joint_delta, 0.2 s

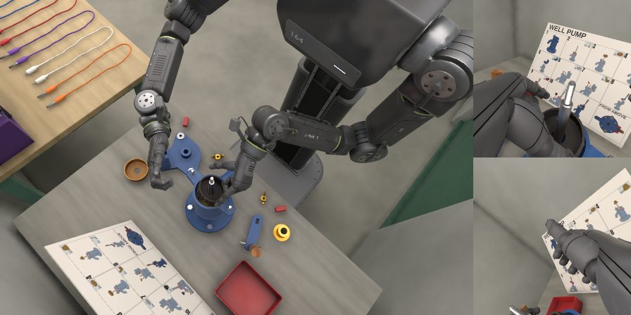R joints 15 38 -37 95 138 -29 -10, 485 -62 280, -13 99 1, 99 13 0, 0, tips 54 80 67, 20 68 88, 4 71 93, -11 65 89, -27 58 77. L joints -3 3 -46 119 -44 -77 110, 438 2 230, 58 -44 -68, -61 -79 0, 60, tips 12 10 103, 12 -88 104, 6 -36 62, -8 -34 56, -18 -33 50. Torso joints 815. Base. Camera 616 144 962, -34 -20 -92, -68 73 9

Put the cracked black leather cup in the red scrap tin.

R500500500501500500500500t499500500i500500500m500500500r500500500l500500500 L486490512489491522497501t500500500i500499500m500500499r500500500l500500500 B500500500
